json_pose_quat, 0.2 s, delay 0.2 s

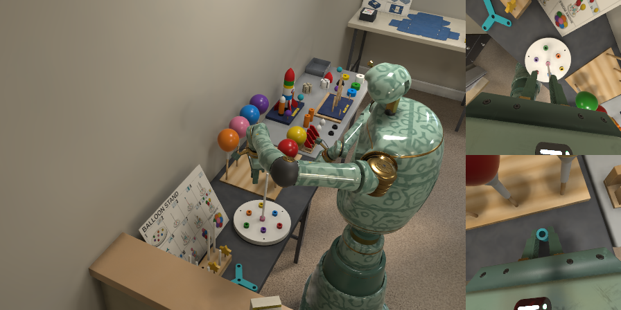R 314 -324 50, 64 -9 -77, -14 -99 0, 19. L 469 147 316, 0 -1 -100, 45 -89 1, 25. Base. Camera 161 1460 1497, 23 -75 -62, -95 -32 4
{"right": {"position": [0.314, -0.324, 0.050], "rotation": [0.024, 0.937, -0.068, 0.341], "gripper": 0.019}, "left": {"position": [0.469, 0.147, 0.316], "rotation": [0.004, 0.973, 0.232, -0.003], "gripper": 0.025}, "base": [0.000, 0.000, 0.000]}

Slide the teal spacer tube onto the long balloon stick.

{"right": {"position": [0.326, -0.247, 0.088], "rotation": [0.007, 0.940, -0.022, 0.341], "gripper": 0.000}, "left": {"position": [0.519, 0.240, 0.284], "rotation": [0.003, 0.955, 0.295, -0.001], "gripper": 0.028}}
